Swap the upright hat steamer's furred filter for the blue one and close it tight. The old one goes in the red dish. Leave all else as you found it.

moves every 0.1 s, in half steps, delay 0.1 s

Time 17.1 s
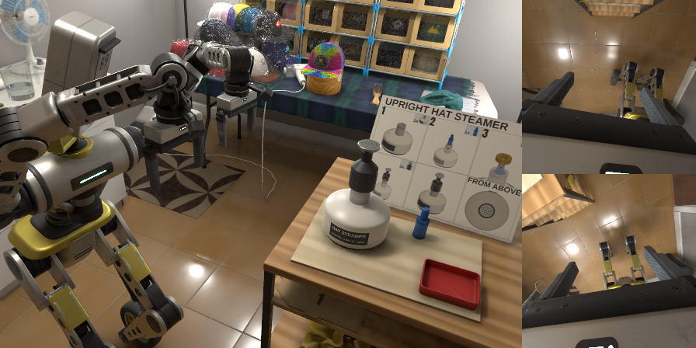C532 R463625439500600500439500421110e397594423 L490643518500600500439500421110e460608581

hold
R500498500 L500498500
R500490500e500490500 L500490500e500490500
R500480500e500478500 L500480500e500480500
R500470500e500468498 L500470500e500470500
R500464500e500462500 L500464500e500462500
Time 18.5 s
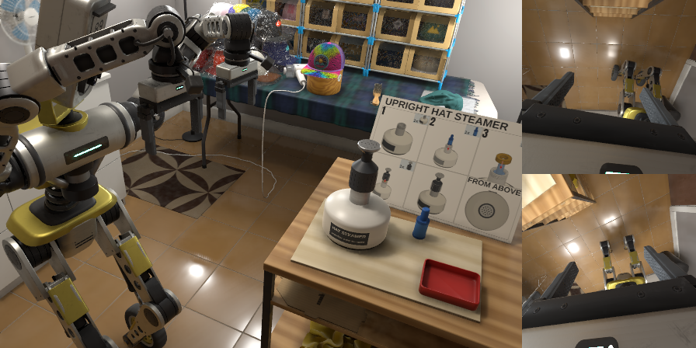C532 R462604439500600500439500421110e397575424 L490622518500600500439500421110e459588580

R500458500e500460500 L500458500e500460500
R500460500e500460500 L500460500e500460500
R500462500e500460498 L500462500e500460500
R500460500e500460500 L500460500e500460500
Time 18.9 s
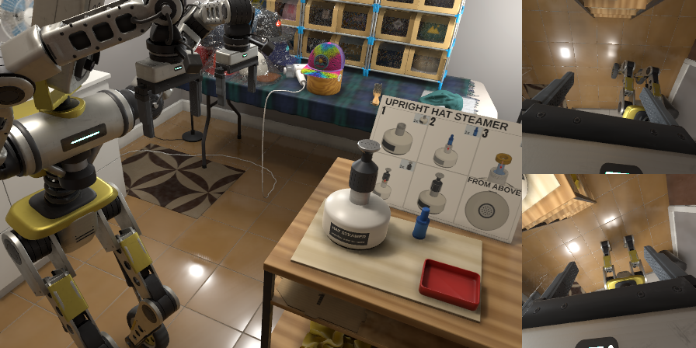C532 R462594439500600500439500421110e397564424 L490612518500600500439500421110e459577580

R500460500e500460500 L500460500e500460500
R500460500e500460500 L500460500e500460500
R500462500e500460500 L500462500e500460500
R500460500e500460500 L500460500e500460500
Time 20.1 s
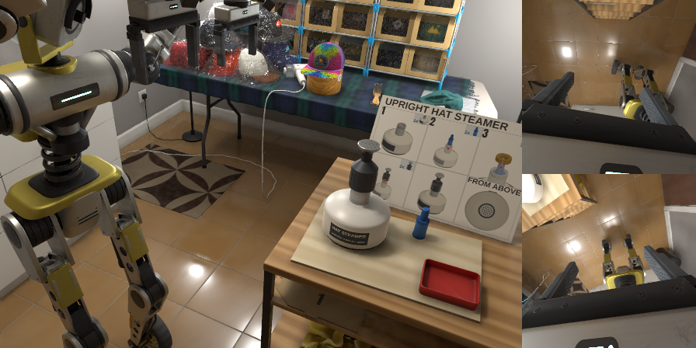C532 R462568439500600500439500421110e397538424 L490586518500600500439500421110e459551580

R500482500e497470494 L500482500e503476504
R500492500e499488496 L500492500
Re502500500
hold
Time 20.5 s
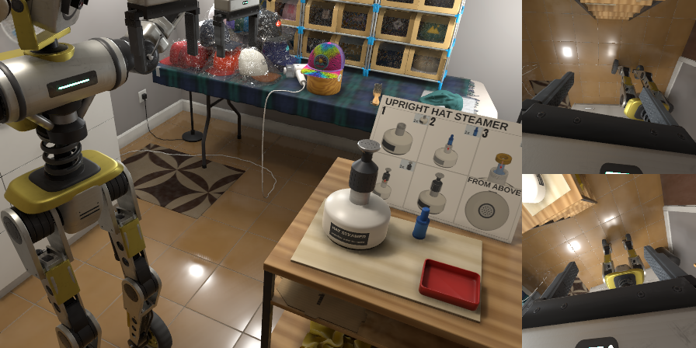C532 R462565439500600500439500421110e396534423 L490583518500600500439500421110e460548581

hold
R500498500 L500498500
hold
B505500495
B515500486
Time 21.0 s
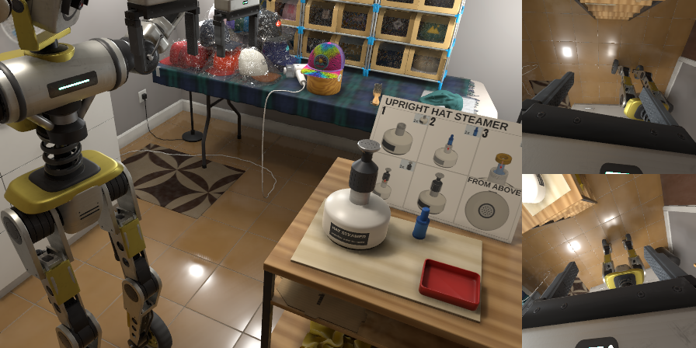C532 R462565439500600500438500421110e397534422 L490583518500600500439500421110e461548580

B527499474
B539499463
R503502493 B549498454
L501500496 B556497447
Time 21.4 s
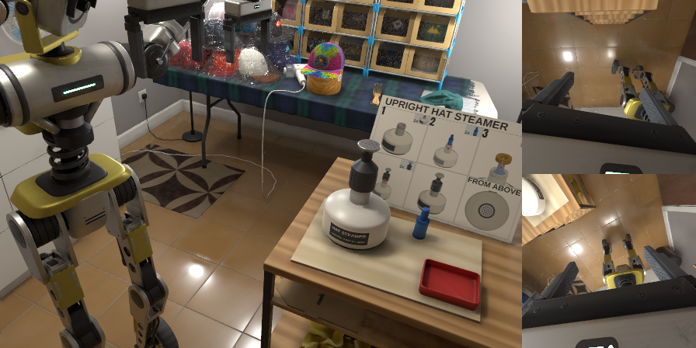C532 R467565424500600500432500427110e401534411 L501583500500600500432500427110e481548561

L501500496 B561497441
B564497438
R500500498 B565496437
B563496439
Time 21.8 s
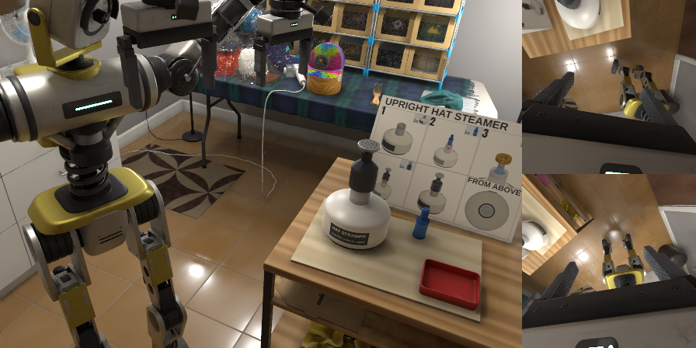C532 R472565391500600500420500440110e405534390 L520583460500600500420500440110e511548523

B558497444
B552497450
B543498458
B533499468
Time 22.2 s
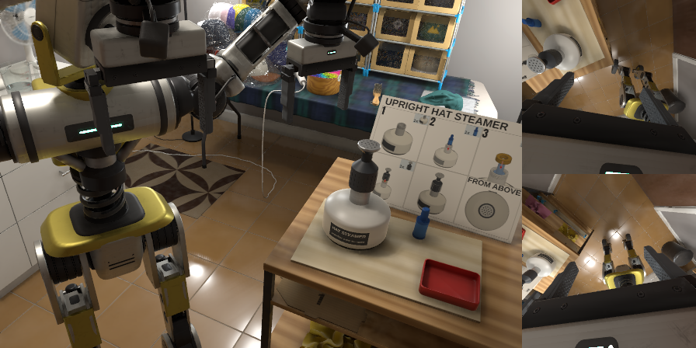C532 R472565363500600500412500453110e405534375 L529583424500600500412500452110e527548494

L499498504 B521500480
B509500491
R501498506 L499498506
hold
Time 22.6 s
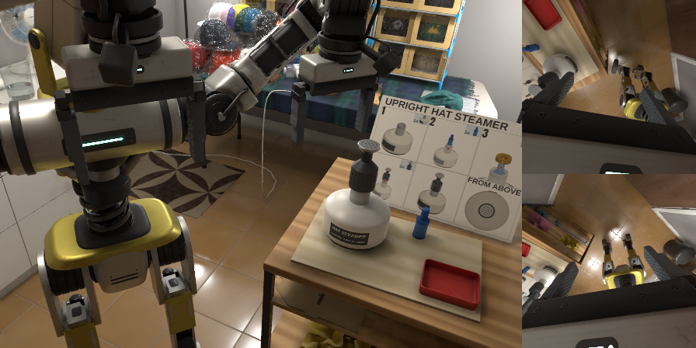C532 R471565350500600500409500459110e405534367 L532583408500600500409500459110e534548477

R500500502
hold
hold
hold
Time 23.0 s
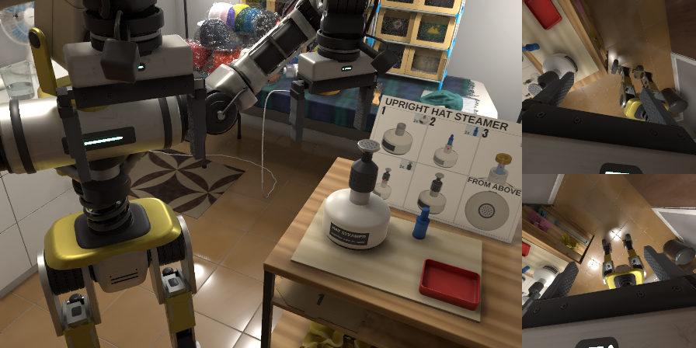C532 R471565351500600500409500459110e405534367 L532583408500600500409500458110e534548478

L500500502
hold
hold
L512510520500522500474
L526520542500546500500e513542536
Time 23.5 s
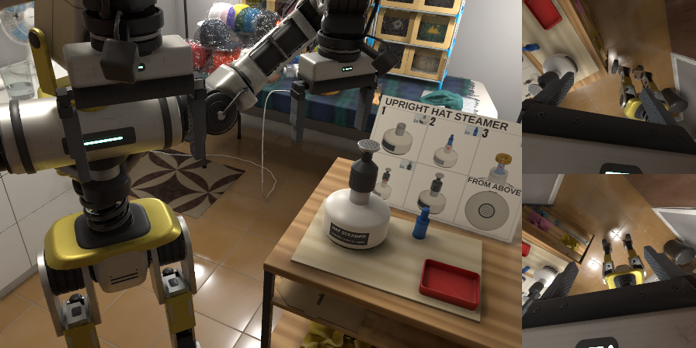C532 R471565351500600500409500459110e405534367 L532583409500600500408500460110e534548478

L540530564500566500500e506552556
L545536577500580500500e500562565
L545540579500586500500e492562567
L547540579502586498500e472540568
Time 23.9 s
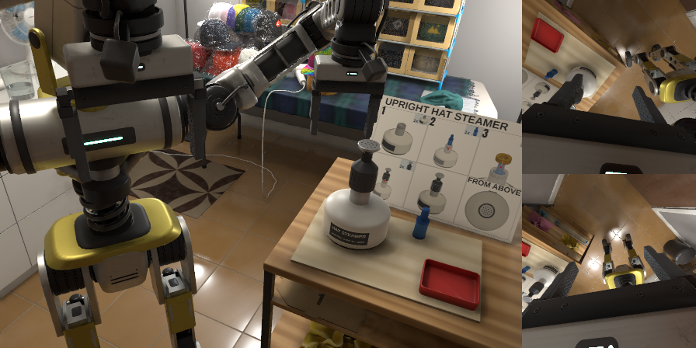C532 R471565351500600500409500459110e405534367 L540590423499600499401499511084e536560489

L548538581502584498500e450514568
L548538583502584500500e441502564
L550540584502586500500e452518556
L553540586502586498500
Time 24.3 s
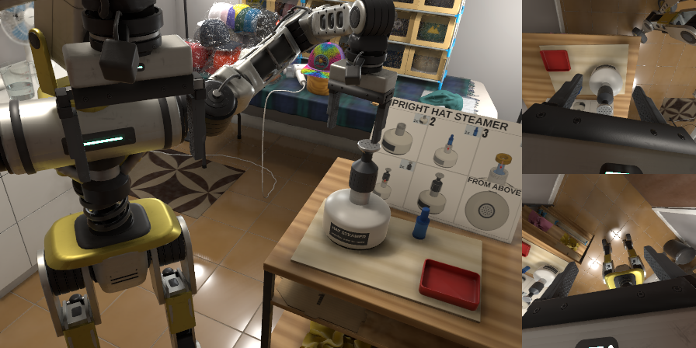C532 R470565351500600500409500459110e405534367 L552600442499600500433500574084e525567506

L553540586500586498500
L550540584500588498500e464528535
L545536577502588498500e456492527
L541530568502588498500e463486519
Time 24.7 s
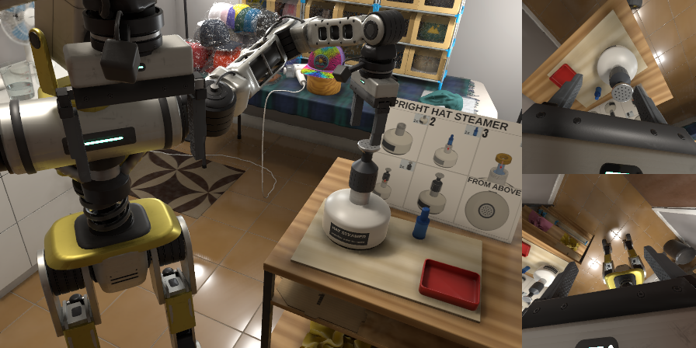C532 R471565351500600500409500459110e405534367 L562609460499600499492501600084e517572513

L533522555502584498500e480500512
L526518540502580498500
L515510524502554500500
hold
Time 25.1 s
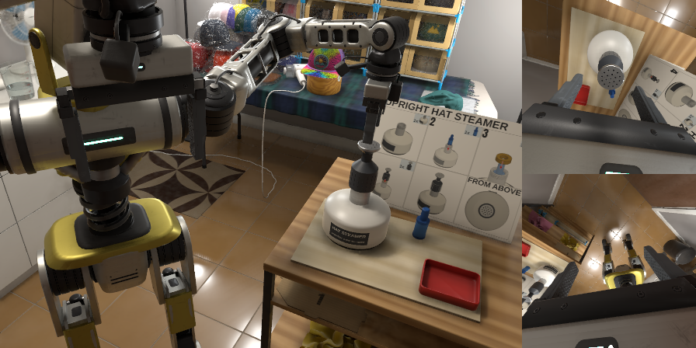C532 R471565351500600500409500459110e405534367 L567613468500600500542500591084e515573515

L500500502500504500500
hold
L500500500
L500502500
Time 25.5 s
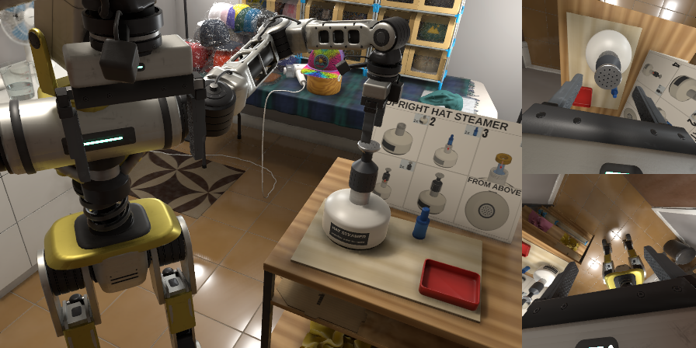C532 R471565351500600500409500459110e405534367 L567613469500600500546500589084e515574515

L500516498
L499534496
L500550498
L500560500
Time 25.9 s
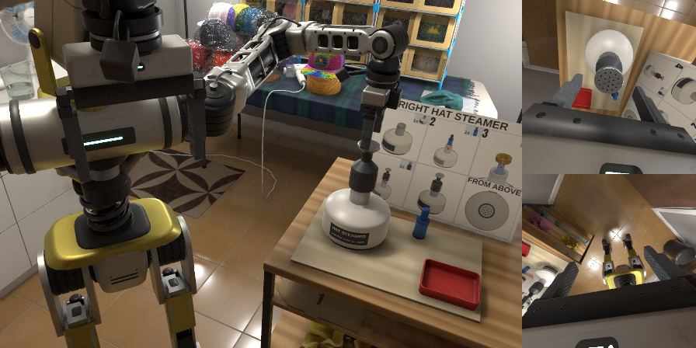C532 R471565351500600500409500459110e405534367 L567619468500600500546500589084e514575516

L500562500
L500560500
L500556500
L500548500
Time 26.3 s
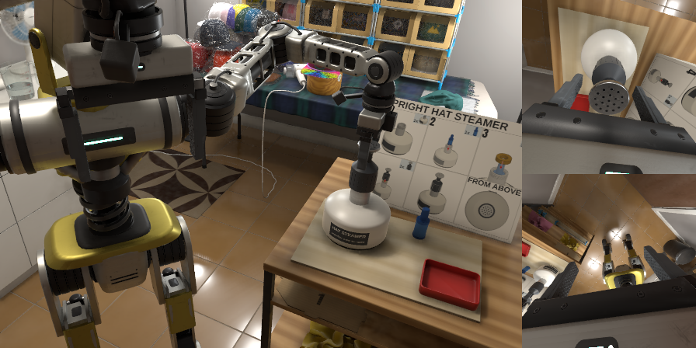C532 R471565351500600500409500459110e405534367 L567631468499600500546500589084e514577516

L500536500
L500526498
L500514500
L500504500
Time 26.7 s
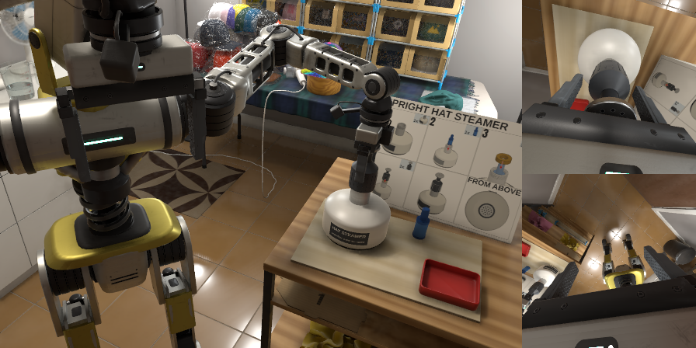C532 R471565351500600500409500459110e405534367 L567638468500600500546500589084e514578517

hold
L500500500500500500460
L500500500500500500460
L500500500500500500460
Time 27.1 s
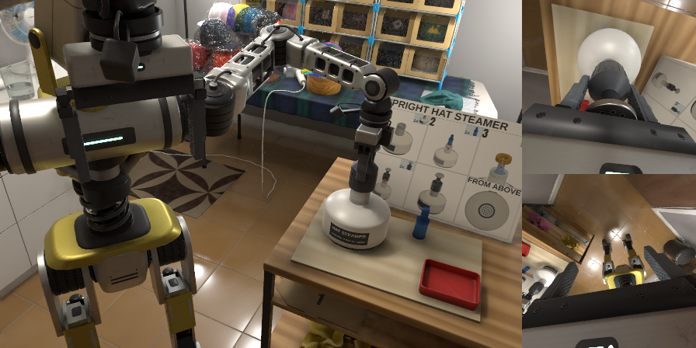C532 R471565351500600500409500459110e405534367 L567639468500600500546500589061e514578517

L500500500500500500490
L500500500500496500490
L500500500500464500490
L500500500500420500500
L500500500500396500500e498494500
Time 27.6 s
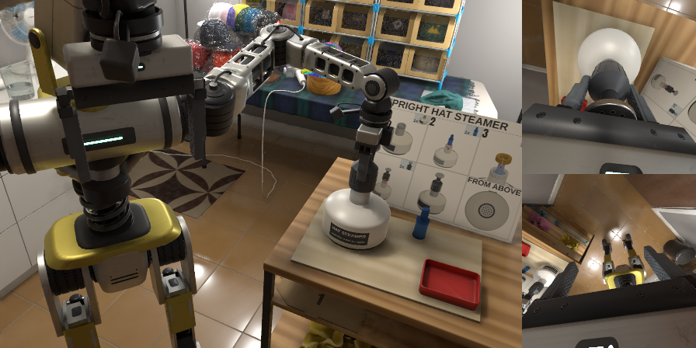C532 R471565351500600500409500459110e405534367 L567639469500600500529500596061e514577516

L500500500500390500500
L500500500500390500500
L500500498500392500500
L500500498500392500500
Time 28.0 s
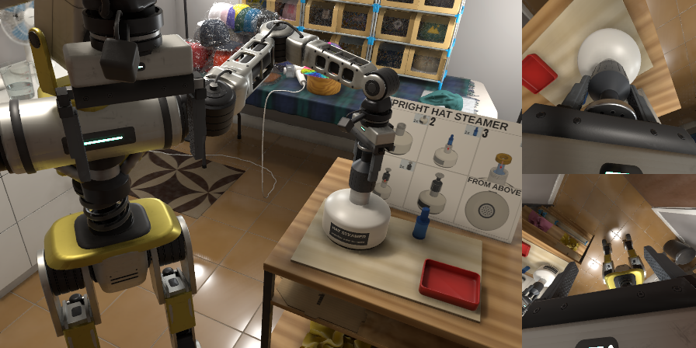C532 R471565351500600500409500459110e405534367 L567638469500600500451500587061e514575516

L500500498500392500500
L500500498500392500500e501490496
L500500498500392500500
L500500498500392500500
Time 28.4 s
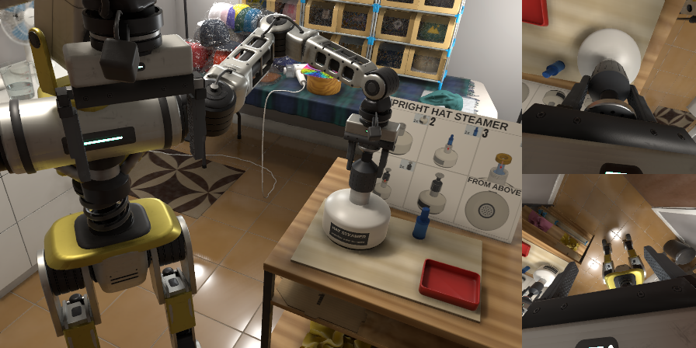C532 R471565351500600500409500459110e405534367 L567638469500600500403500525061e513572515

L502500498500392500500
L502500498500392500500
L502500498500390500500
L502500498500390500500e501486494
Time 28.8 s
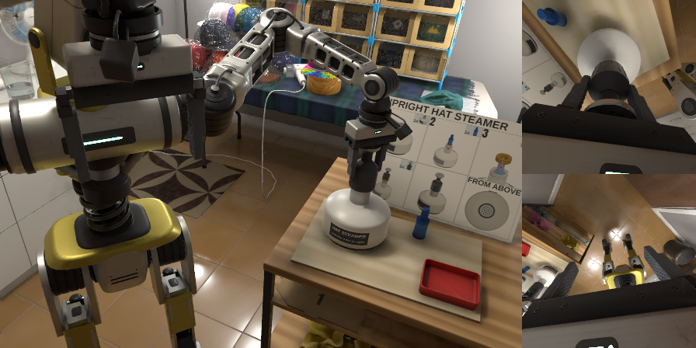C532 R471565351500600500409500459110e405534367 L567638469500600500410500456061e513568514

L502500498500392500500
L502500498500392500500
L502500498500392500500
L502500498500392500500
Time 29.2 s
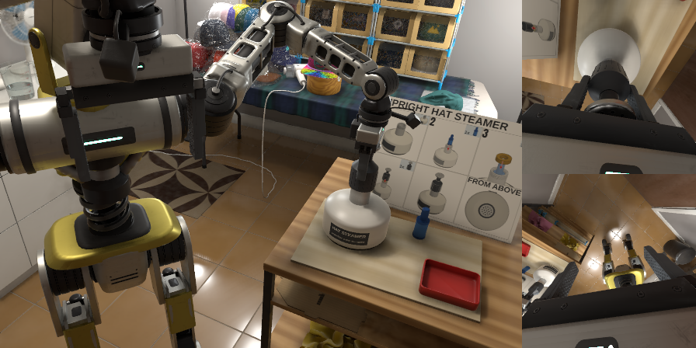C532 R471565351500600500409500459110e405534367 L567638469500600500470500405061e513564512

L502500500500392500500
L502500500500392500500
L502500500500392500500
L502500500500390500500
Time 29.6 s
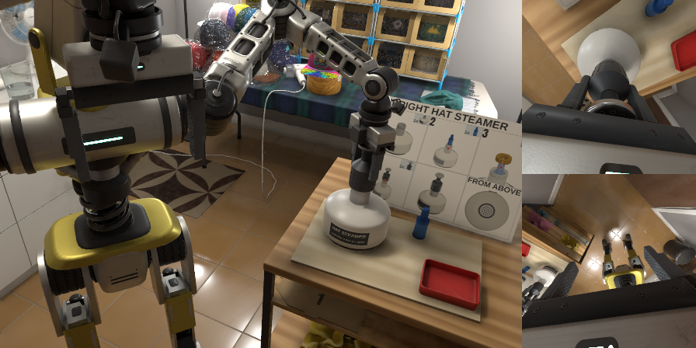C532 R471565351500600500409500459110e405534367 L567638468500600500556500417061e513557509

L502500500500390500500
L502500500500392500500
L502500500500392500500e501476482
L500500500500392500500
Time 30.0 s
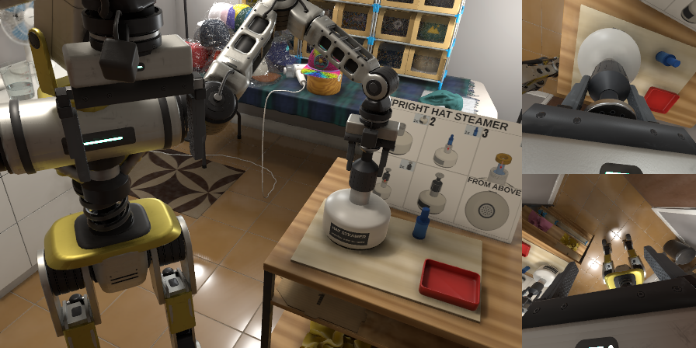C532 R471565351500600500409500459110e405534367 L567638468500600500599500484061e513551504

L500500500500394500500
L500500500500428500500
L500500500500472500500
hold
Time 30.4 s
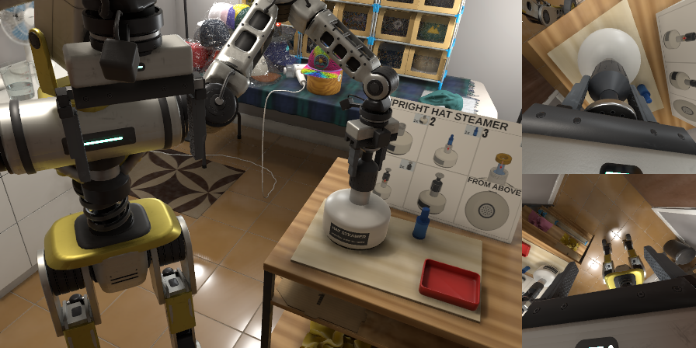C532 R471565351500600500409500459110e405534367 L567638468500600500590500543061e514547501

L500500500500500500500
L500500500500500500512
hold
hold
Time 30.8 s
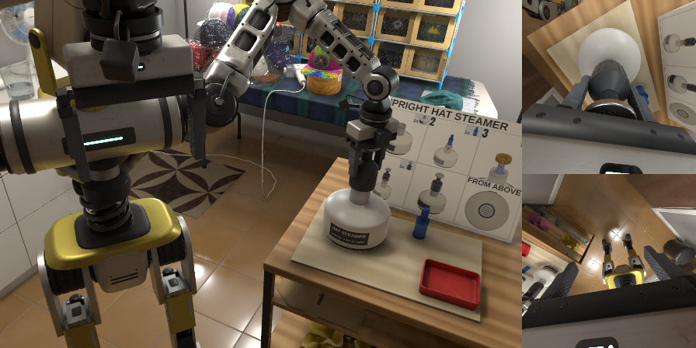C532 R471565351500600500409500459110e405534367 L567638468500600500589500545073e514547501

hold
L500500500500502500500
L500500500500536500500
L500500500500578500500
L500502502500600500500
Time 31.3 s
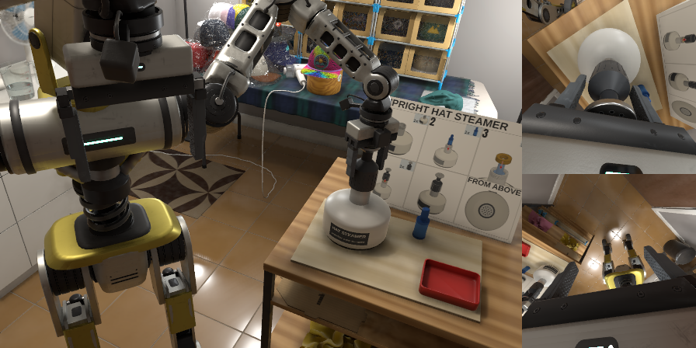C532 R471565351500600500409500459110e405534367 L567638468500600500596500528073e513550503

L500502502500604500500
L500500500500606500500
L500500498500606500500
L500500500500606500500
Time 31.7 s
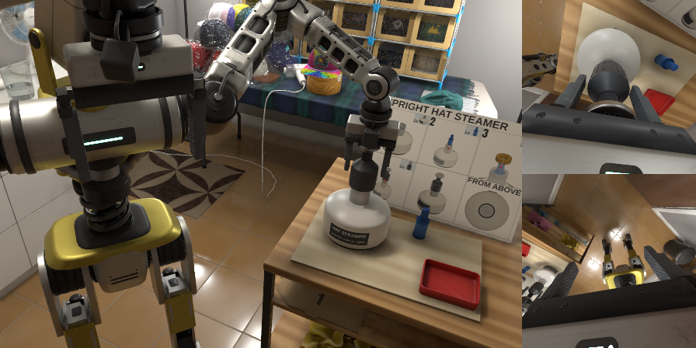C532 R471565351500600500409500459110e405534367 L567638469500600500588500452073e513556508

L500500500500606500500
L500500500500606500500
L500500500500606500500
L500500500500604500500
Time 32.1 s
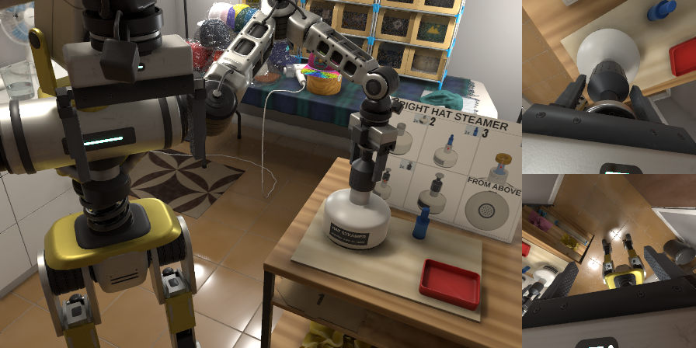C532 R471565351500600500409500459110e405534367 L567638468500600500537500407073e513560510

L500500500500604500500
L500500500500606500500
L500500500500606500500
L500500500500606500500
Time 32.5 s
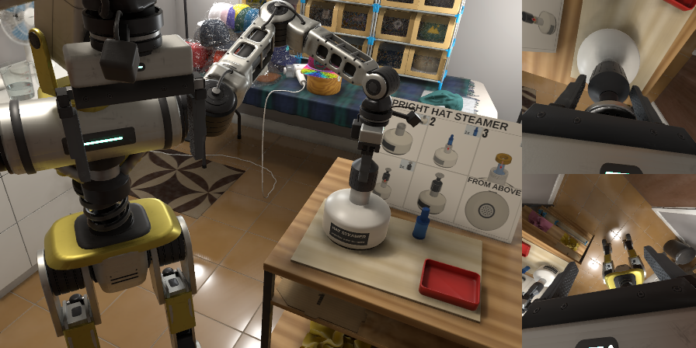C532 R471565351500600500409500459110e405534367 L567638468500600500451500413073e513566513

L500500500500606498500
L500500500500606498500
L500500500502606500500
L500500500502606500500e503522506
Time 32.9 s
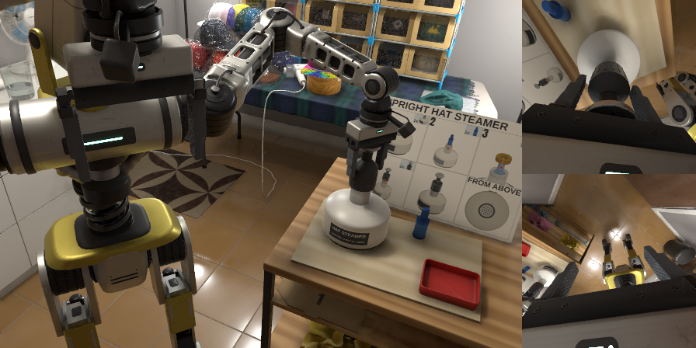C532 R471565351500600500409500459110e405534367 L567638468500600499407500464073e513569514

L500500500500604500500
L500500500500606500500
L500500500500604500500
L500500500500570500500
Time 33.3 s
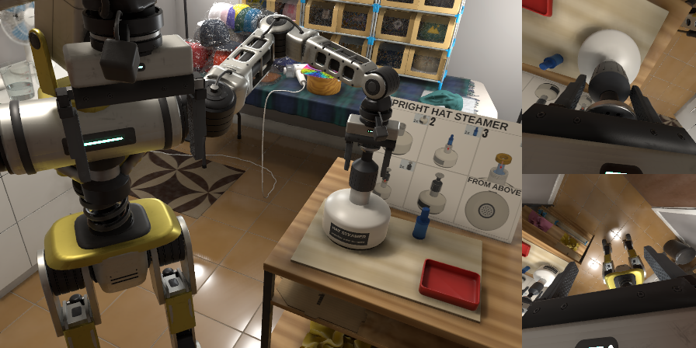C532 R471565351500600500409500459110e405534367 L567638469500600500413500549073e514574516

L500500500500528500500
hold
L500500500500500500460
L500500500500500500460
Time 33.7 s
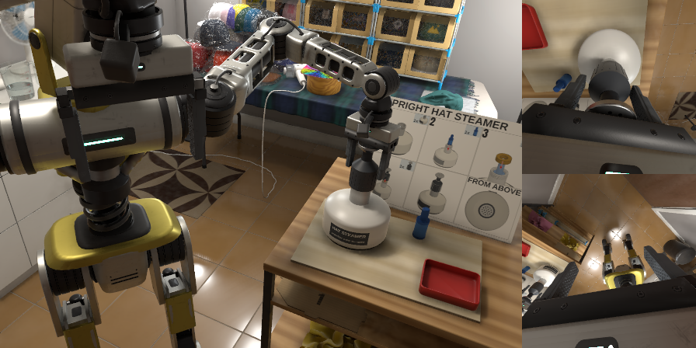C532 R471565351500600500409500459110e405534367 L567638468500600500426500567073e514574516

L500500500500500500460
L502500500500498500490
L502500500500496500490
L502500500500462500490
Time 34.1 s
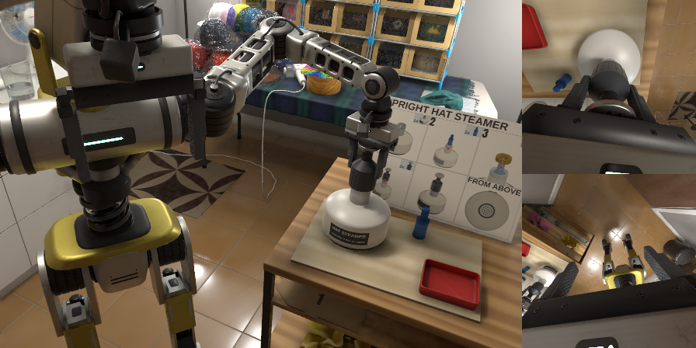C532 R471565351500600500409500459110e405534367 L567638469500600500425500567061e514574516

L502500500500420500500e502494498
L502500500500396500500
L502500500500390500500
L502500500500388500500
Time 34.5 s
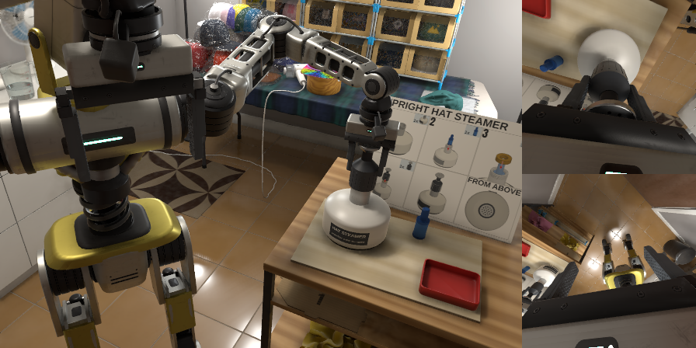C532 R471565351500600500409500459110e405534367 L567638469500600500403500524061e514573515

L502500500500388500500
L502500500500388500500
L502500500500388500500e499484494
L502500500500390500500
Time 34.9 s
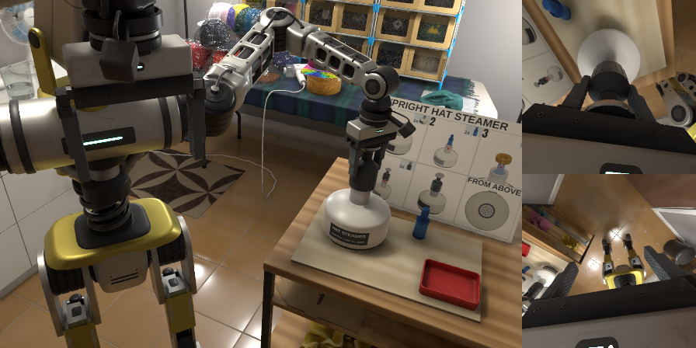C532 R471565351500600500409500459110e405534367 L567638469500600500417500445061e513568514

L502500500500390500500
L502500500500388500500
L502500500500388500500
L500500500500390500500
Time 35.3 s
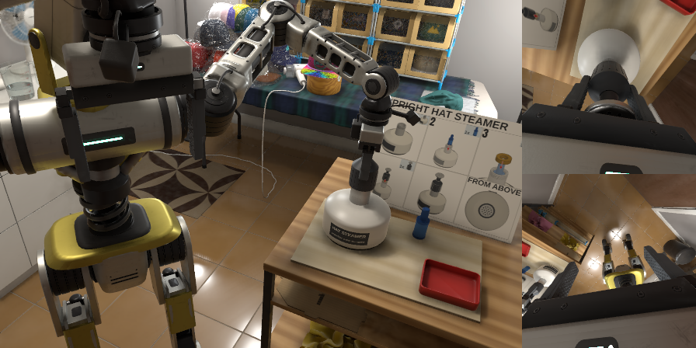C532 R471565351500600500409500459110e405534367 L567638469500600500495500400061e513562511

L500500500500390500500
L500500500500388500500e500478488
L500500500500388500500
L500500500500390500500
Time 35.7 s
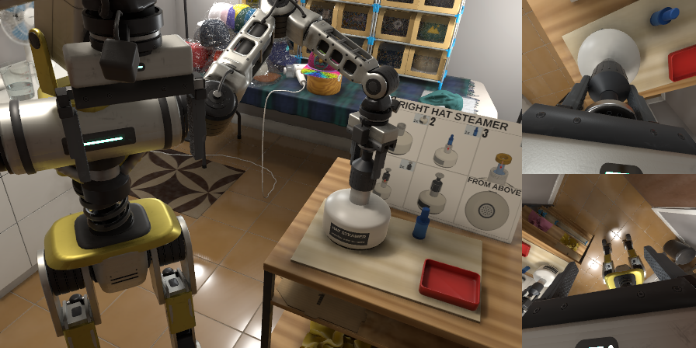C532 R471565351500600500409500459110e405534367 L567638469500600500570500428061e513557508

L500500500500390500500
L500500500500390500500
L500500500500390500500
L500500500500388500500
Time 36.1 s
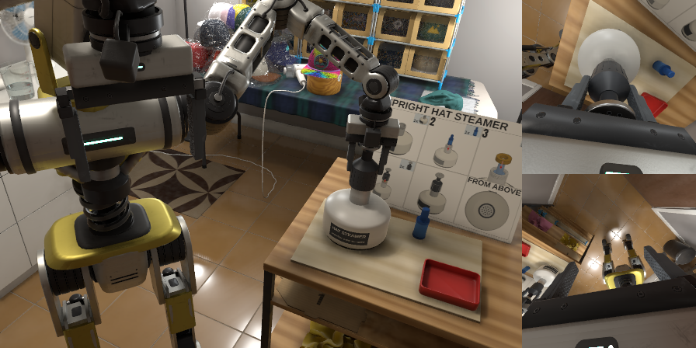C532 R471565351500600500409500459110e405534367 L567637469500600500600500502061e513550504

L500500500500392500500
L500500500500426500500
L500500500500470500500
hold
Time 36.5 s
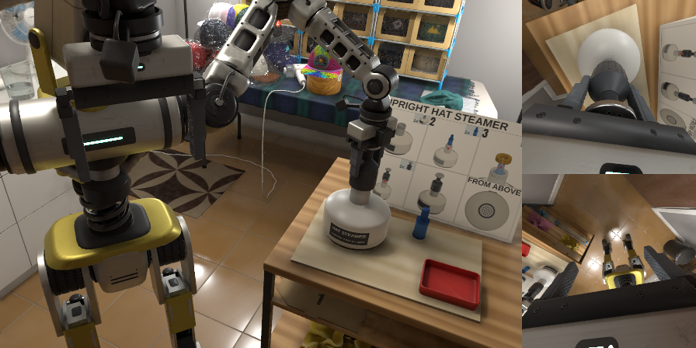C532 R471565351500600500409500459110e405534367 L567637469500600500579500561061e513545499

hold
L500500500500500500512
hold
hold
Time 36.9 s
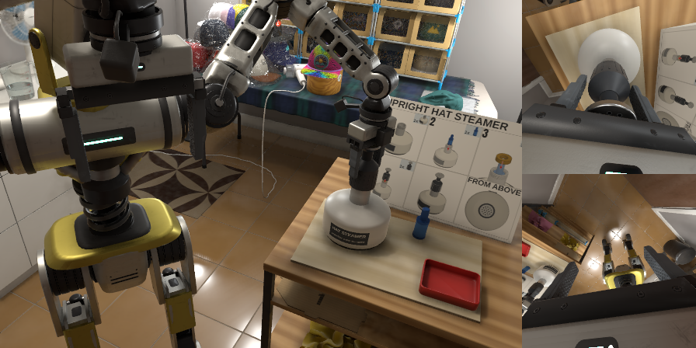C532 R471565351500600500409500459110e405534367 L567637469500600500579500562073e513545499

hold
L500500500500504500500
L500500500500538500500
L500500500500580500500
L500502500500604500500
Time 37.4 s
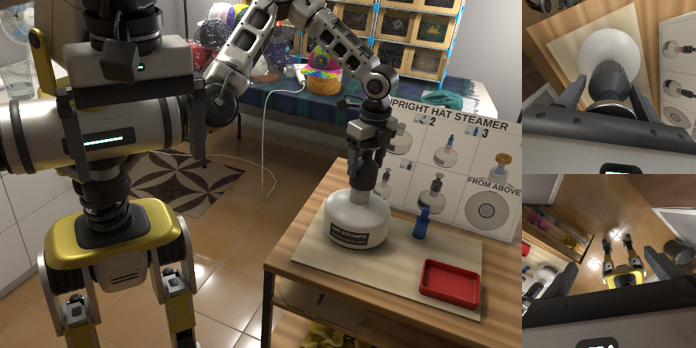C532 R471565351500600500409500459110e405534367 L567637469500600500593500537073e513548502

L500502500500610500500
L500500500500610500500
L500500500500610500500
L500500500502610500500
